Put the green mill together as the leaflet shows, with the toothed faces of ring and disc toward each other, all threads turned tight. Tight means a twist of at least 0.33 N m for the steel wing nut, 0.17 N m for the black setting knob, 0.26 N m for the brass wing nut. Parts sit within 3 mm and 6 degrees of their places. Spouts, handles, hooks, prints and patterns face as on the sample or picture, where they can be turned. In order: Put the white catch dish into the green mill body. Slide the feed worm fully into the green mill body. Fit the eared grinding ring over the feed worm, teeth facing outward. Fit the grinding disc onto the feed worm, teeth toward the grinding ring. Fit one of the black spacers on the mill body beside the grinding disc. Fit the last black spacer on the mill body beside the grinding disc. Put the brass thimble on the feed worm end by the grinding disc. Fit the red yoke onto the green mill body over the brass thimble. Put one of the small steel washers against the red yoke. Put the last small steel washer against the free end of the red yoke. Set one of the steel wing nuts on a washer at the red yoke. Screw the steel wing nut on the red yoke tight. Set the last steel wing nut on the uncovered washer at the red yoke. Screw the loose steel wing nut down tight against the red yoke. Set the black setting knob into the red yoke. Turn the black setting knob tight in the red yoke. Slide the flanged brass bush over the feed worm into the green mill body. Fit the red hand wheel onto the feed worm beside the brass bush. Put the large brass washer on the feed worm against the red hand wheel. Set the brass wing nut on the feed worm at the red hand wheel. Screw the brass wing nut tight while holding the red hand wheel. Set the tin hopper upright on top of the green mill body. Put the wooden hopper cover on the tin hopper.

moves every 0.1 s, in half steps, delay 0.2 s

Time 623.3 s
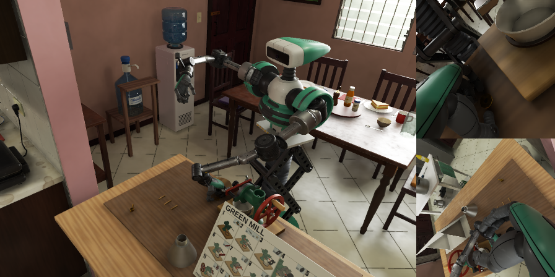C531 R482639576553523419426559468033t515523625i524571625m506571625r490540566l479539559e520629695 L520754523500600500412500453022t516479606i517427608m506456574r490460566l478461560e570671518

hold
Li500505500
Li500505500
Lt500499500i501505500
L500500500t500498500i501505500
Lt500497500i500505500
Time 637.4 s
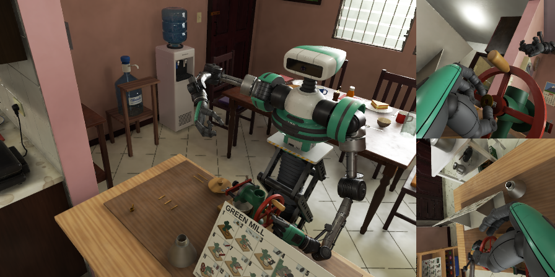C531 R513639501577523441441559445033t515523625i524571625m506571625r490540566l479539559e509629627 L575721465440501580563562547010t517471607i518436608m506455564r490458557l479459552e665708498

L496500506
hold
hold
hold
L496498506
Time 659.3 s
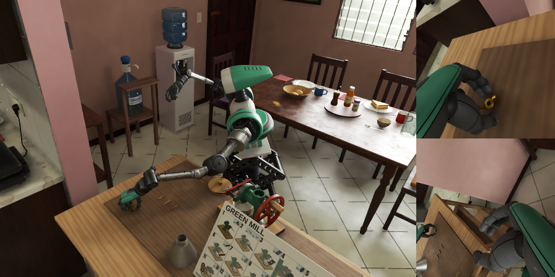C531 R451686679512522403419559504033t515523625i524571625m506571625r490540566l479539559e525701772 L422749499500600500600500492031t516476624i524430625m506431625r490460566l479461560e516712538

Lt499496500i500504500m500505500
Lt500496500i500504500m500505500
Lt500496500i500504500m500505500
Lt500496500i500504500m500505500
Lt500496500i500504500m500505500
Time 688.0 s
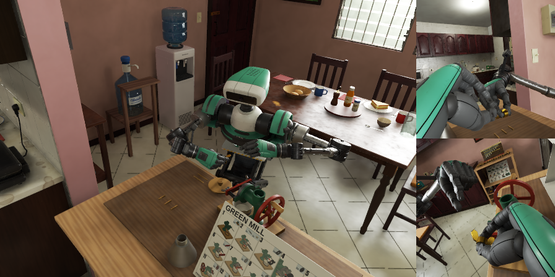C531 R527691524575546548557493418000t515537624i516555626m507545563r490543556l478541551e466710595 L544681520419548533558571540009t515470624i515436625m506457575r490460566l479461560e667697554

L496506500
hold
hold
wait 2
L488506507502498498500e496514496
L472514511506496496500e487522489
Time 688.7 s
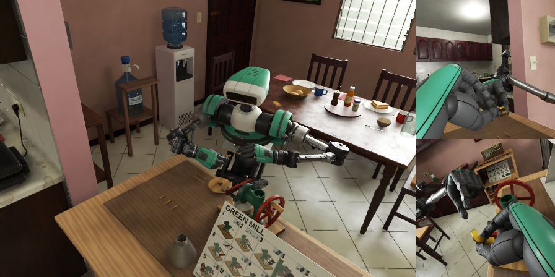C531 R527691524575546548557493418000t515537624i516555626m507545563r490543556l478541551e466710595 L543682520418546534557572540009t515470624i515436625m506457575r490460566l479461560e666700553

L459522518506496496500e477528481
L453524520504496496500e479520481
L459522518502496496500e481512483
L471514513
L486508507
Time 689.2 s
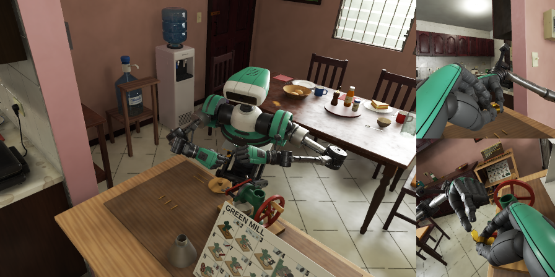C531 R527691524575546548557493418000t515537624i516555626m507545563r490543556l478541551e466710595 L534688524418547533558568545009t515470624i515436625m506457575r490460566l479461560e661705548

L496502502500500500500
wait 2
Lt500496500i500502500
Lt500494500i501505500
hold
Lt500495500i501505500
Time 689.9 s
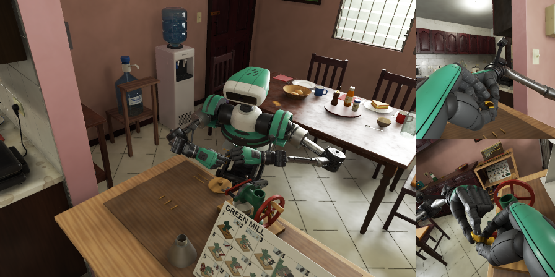C531 R527691524575546548557493418000t515537624i516555626m507545563r490543556l478541551e466710595 L532689525419548533558568545005t515467625i515438625m506457574r490460566l479461560e660705547

Lt500495500i500505500
Lt500495500i500505500
Lt499495500i500505500
Rt502512496i502488496 Lt499500500i501505500
Lt500492497i501508497m500500499r500500499l500500499
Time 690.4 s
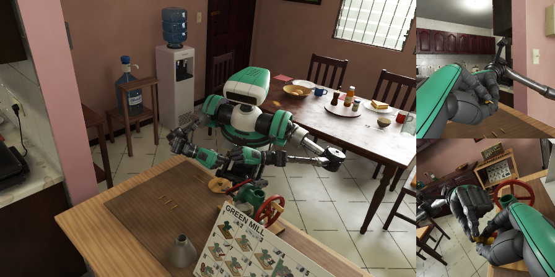C531 R527691524575546548557493418000t515537624i516555626m507545563r490543556l478541551e466710595 L532689525419548533558568545000t515462625i516445626m506457574r490460566l479461560e660705548

Lt502484493i503515493m500500497r500500497l500500497
Lt503476490i504519490
Lt503478491m500500497r500500497l501500497
Lm500500497r500500497l501499498
Lm500500497r500500497l501499498
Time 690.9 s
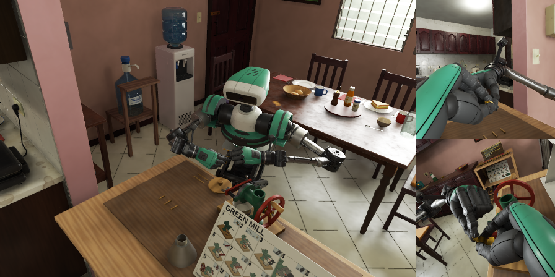C531 R527691524575546548557493418000t516537624i516555626m507545563r490543556l478541551e466710595 L532689525419548533558568545000t515460624i516447625m506456571r490460563l479461557e660705548

Lm500500497r500500497l500500498
Rt502510497i502491497
Rt501503499i501497499 Lm500500497r500500497l500500498
Rt500499500i500501500
Ri499501500 Lm500500497r499499498l500499498
Rt500498500i499502500
Rt500498500i500502500 Lm500499498l500499499
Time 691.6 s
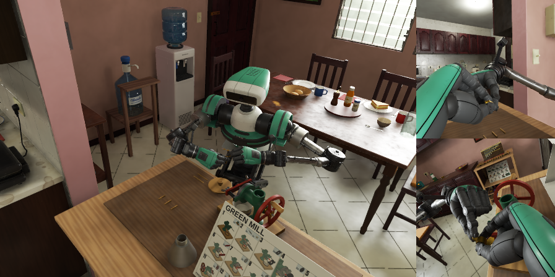C531 R527691524575546548557493418001t516535624i516557626m507545563r490543556l478541551e466710595 L532689525419548533558568545000t515460624i516447625m506456566r490460558l479460553e660705548

Rt500494500i499507499m500500502r500499501l500499501 Lm500499498r500499499l500499499
Rt500493500i499511499m500499505r500497503l501498503
Rt499496500i499508499m500499504r500498506l500498505
Ri500503500m500498505 Lr500498499
Rm500498504r500500503l500500502
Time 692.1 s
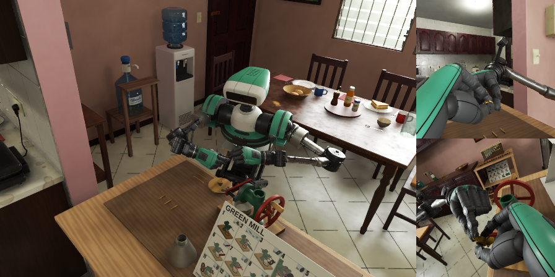C531 R527691524575546548557493418011t516529624i515565625m507544567r490540558l479540553e466710595 L532689525419548533558568545000t515460624i516447625m506455563r490459557l478458551e660705548

Rm500499504r500500502l501500502
Rt500499500r500500502
Rm500500502r500500502
Rm500501502r500500502l500500502
R498498500r500500502
R490494494
R481486487m499501501
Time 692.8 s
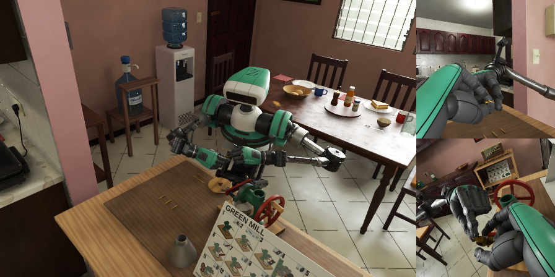C531 R527691524575546548557493418012t515528624i515566625m507543573r490540565l478539559e466710595 L532689525419548533558568545000t515460624i516447625m506455563r490457556l478458551e660705548

R471480481
R465476478
R467478480
R473482483
R486490491
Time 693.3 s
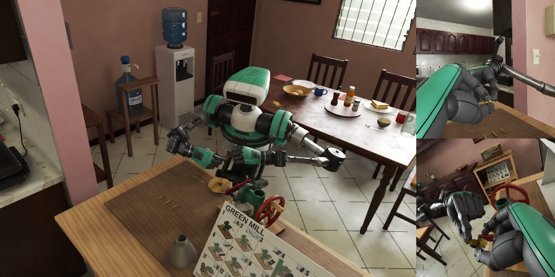C531 R520686519575546548557493418012t515528624i516566625m506543574r490540566l478539559e468704592 L532689525419548533558568545000t515460624i516447625m506455563r490457556l478458551e660705548

R494496498
hold
hold
R481496513500506500500 L494508498494500494500
R457492530500514500500e452516542 L486518495487500489500
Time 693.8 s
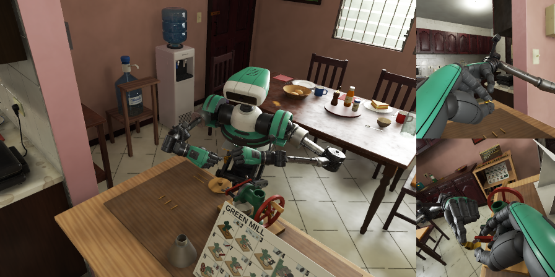C531 R518685518575546548557493418012t515528624i516566625m506543574r490540566l478539559e469702591 L532689525419548533558568545000t515460624i516447625m506455563r490457556l478458551e660705548

R430488549500522500500e429524569 L476526493479500483500
R415486560500528500500 L470532493475500479500
R407486566500532500500 L470536493473500475500
R407482568500532500500 L470536491471500475500
R407482568502532500500 L470538491471500475500
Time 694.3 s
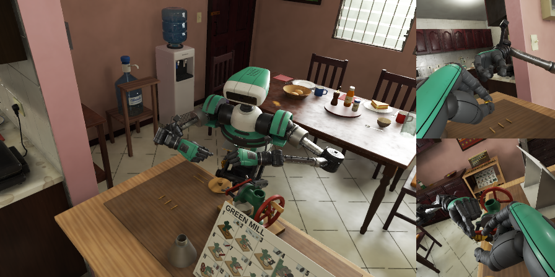C531 R503683527582546534541493409012t515528624i516566625m506543574r490540566l478539559e453708608 L527696523426562525567566534000t515460624i516447625m506455563r490457556l478458551e655703543

R407482566502532500500e453498602 L469538489471500475500
R407484566500530500500 L470540491471500475500
R407484566500530502500 L470540491471500475500
R409484566500530502500 L470540491471500475500e463486478
R415482564500530500500 L470538491471500477500t504479491e461484480
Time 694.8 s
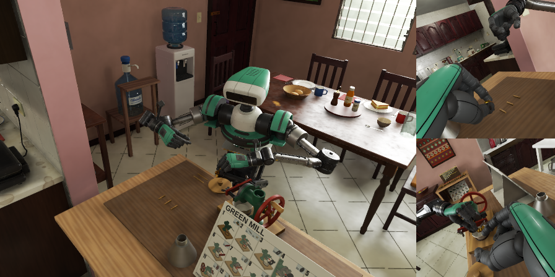C531 R476678545589546506511493401012t515528624i516566625m506543574r490540566l478539559e441708635 L519708519444583505582555517000t515460624i516447625m506455563r490457556l478458551e646701536

R430486553500524500500 L470538491471500477500
R448488538500518500500 L470540491471500475500
R471496519502510500500 L470542491471500475500
L470542491471500475500
R500500500 L470540491473500477500
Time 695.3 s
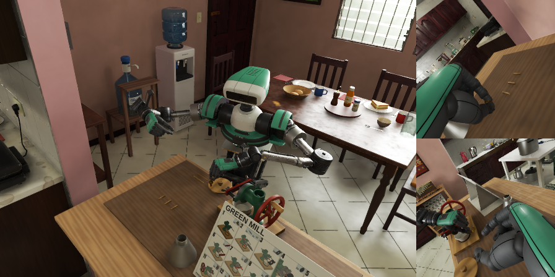C531 R460675557588546488490493401012t515528624i516566625m506543574r490540566l478539559e439705653 L512719516463591483592538504000t516460624i516447625m506455563r490457556l478458551e634698531

L468540492473500477500
L468540492471500477500
L468542494471500475500
L470542493471500475500
L472540493473500477500
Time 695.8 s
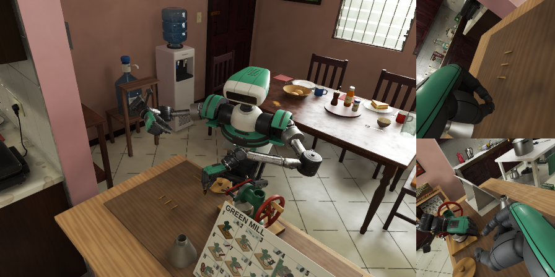C531 R460675557588546488490493401012t515528624i516566625m506543574r490540566l478539559e439705653 L505729513481591462598520497000t516460624i516447625m506455563r490457556l478458551e620698527

L476534495477500481500
L482526495481500485500e462492500
L490514496
L496504500496502498500
hold
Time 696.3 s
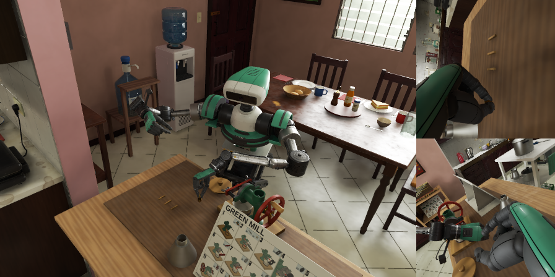C531 R460675557588546489491493401012t515528624i516566625m506543574r490540566l478539559e439704653 L499738511497583444600501495000t516460624i516447625m506455563r490457556l478458551e608697527

hold
L500506502
L498514504
L498520506
L498520506
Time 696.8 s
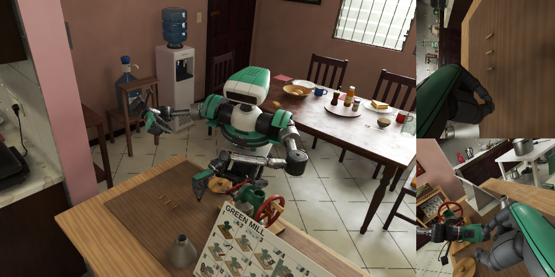C531 R460675557588546489491493401012t515528624i516566625m506543574r490540566l478539559e439704653 L499739511496583444600501494000t516460624i516447625m506455563r490457556l478458551e608697527

L498520506500498500500
L498520506
L498520506
L498520504
L498518504
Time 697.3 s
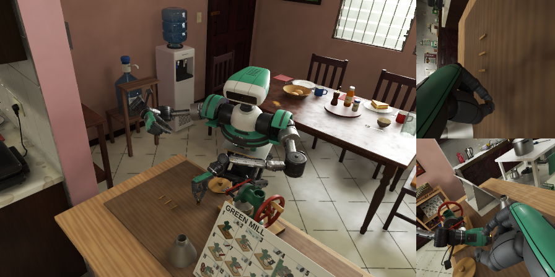C531 R460675557588546489491493401012t515528624i516566625m506543574r490540566l478539559e439704653 L498744512496583444600501495000t516460624i516447625m506455563r490457556l478458551e607700527

L498516504
L498510504
hold
hold
hold
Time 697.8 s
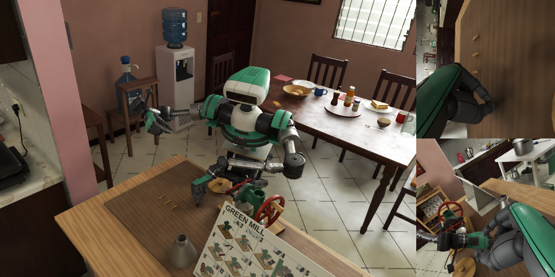C531 R460675557588546489491493401012t515528624i516566625m506543574r490540566l478539559e439704653 L497748513496583444600501495000t516460624i516447625m506455563r490457556l478458551e607702527

Lt502489496i502510496
Lt500499500i500501500
Lt500501500i500499500
Lt500502500i500499500
Lt500502499i500498499
Lt500502500i499498500
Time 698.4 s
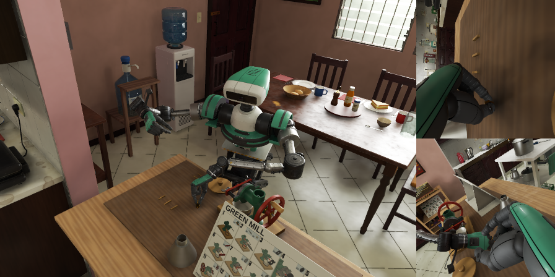C531 R460675557588546489491493401012t515528624i516566625m506543574r490540566l478539559e439704653 L497748513496583444600501495000t515462624i516445625m506455563r490457556l478458551e607702527

Lt500507500i499493500m500502503r500501504l500502502
Lm500503505l501503503
Lm500500505r500502507l500502505
Lm500500504
Lr500500503l500500502
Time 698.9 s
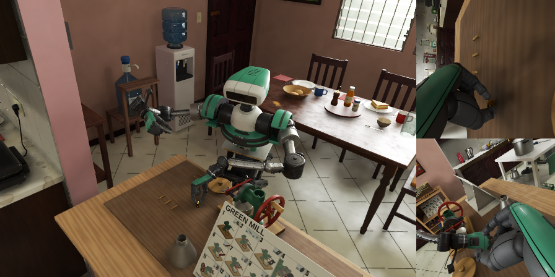C531 R460675557588546489491493401012t515528624i516566625m506543574r490540566l478539559e439704653 L497748513496583444600501495006t515469624i516438625m507457567r490459560l479461554e607702527

Lm500500502r500500502l501500502
Lm500500502r500500502
Lm500500502
Lm500500502r500500502l500500502
L500492502m500500502
L500480506m500500502
L500476508
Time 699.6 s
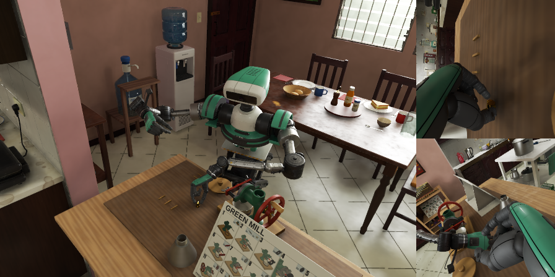C531 R460675556588546489491493401012t515528624i516566625m506543574r490540566l478539559e439704653 L497747514496583444600501495007t515469624i515437625m507457572r490459566l479461559e607702527

L500484506m499499502
hold
Lm500499501
hold
Lt500501501i500498501
Lt499510502i500487502m499499511
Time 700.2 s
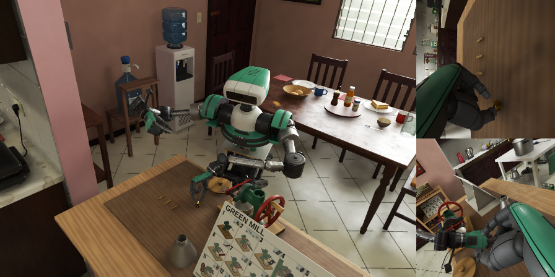C531 R460675557588546489491493401012t515528624i516566625m506543574r490540566l478539559e439704653 L497745514496583444600501495008t515470624i515437626m506456574r490459566l479461559e606701527

Lt499525502i502473502m498490532
Lt500536499i505465499m497463547
Lt501533497i508471497m500441537
Lm502454517
Lm503471502
hold
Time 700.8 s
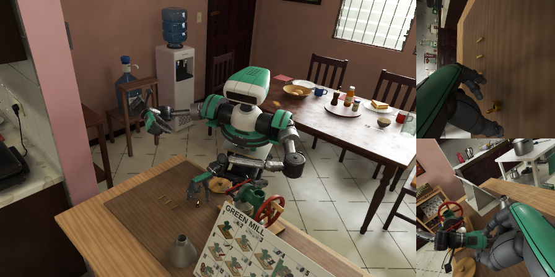C531 R460675557588546489491493401012t515528624i516566625m506543574r490540566l478539559e439704653 L497745514496583444600501495088t515508624i522398625m504411626r490459566l479461559e606701527

hold
hold
hold
hold
L502474508t500490502i500504501m500504500
L503450516t500485502i500510501m500510500e500472496
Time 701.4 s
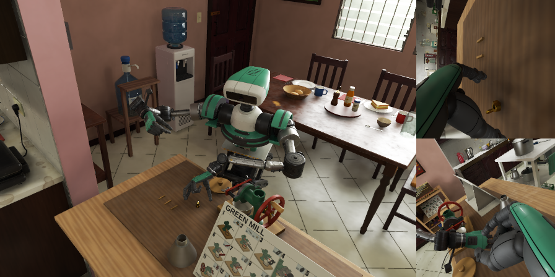C531 R460675557588546489491493401012t515528624i516566625m506543574r490540566l478539559e439704653 L497744515497583444600501495096t515512623i524396625m507394625r490459566l479461559e606701527

L503446516t500484501i500510500m500512500e500468496
L501460512t500489500i500507499m500512500
L500476506t500490500i500507499m500512500
Lt499488500i500510500m500512500
Lt500487500i500511500m500512500
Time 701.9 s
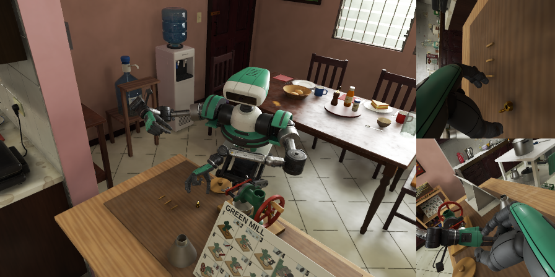C531 R460675557588546489491493401012t515528624i516566625m506543574r490540566l478539559e439705652 L498734518496583444600501495064t515491625i523411626m507412625r490459566l479461559e606695527

L500500500t500489500i500511500m500512500
Lt500492500i500511500m500511500
Lt500498500i500505500m500505500
Lt500498500i500506500m500504500
Lt500496499i500503499m500503499r500500499
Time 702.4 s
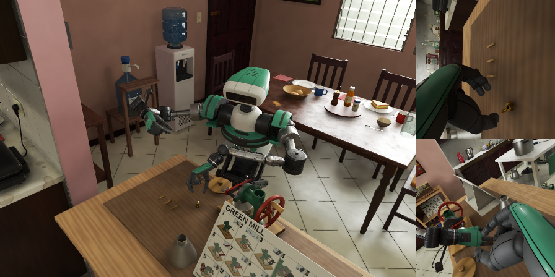C531 R460675557588546489491493401012t515528624i516566625m506543574r490540566l478539559e439705652 L498734518496583444600501495035t515478625i523428626m506428625r490459566l479461559e606695527

Lt500499500i500503500m500502500r500501500
hold
Lt500501500
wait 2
R500494502 L500494502e500506502
R500480504498500500500e506496492 L500478502e500512508
R502460506e511488481 L502460502498500502500e501508516
R504448504498500502500e513476477 L502446502e501498522
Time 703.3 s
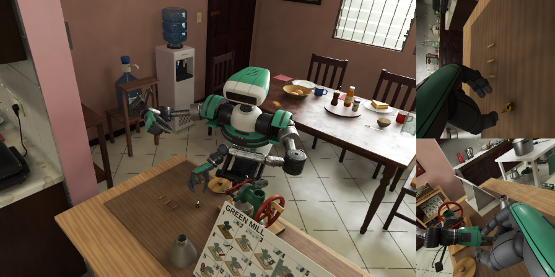C531 R459672557588546488491492401012t515528624i516566625m506543574r490540566l478539559e440704652 L498731518496583444600501495032t515477624i523429626m506430625r490460566l479461559e606697527

R502442504e515468473 L502440502e497490522
R500448502e513466477 L500448500e495484522
R498456498e513466483 L500456500e497480520
R498462496e514466489 L500462500e497478520
R500460498e513464487 L500462500e497478520
